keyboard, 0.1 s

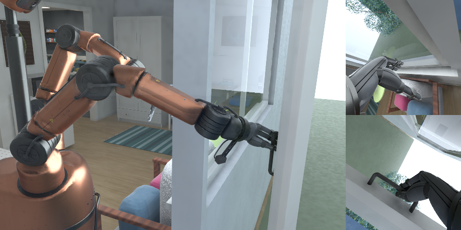R 286 296 744, 88 42 -24, 26 1 97, 0, tips 12 33 104, 18 45 106, 3 42 106, -10 42 103. L -43 320 1115, 0 100 0, -94 0 -33, 81, tips 13 10 103, 18 -89 104, 3 -89 105, -11 -90 102. Camera 1691, 0 27 96, 100 -1 0

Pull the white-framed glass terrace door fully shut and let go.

R> a5 w6 q1 thumb 0 3 -3 index -1 -6 -3 middle 0 -3 -2 ring 0 -4 0
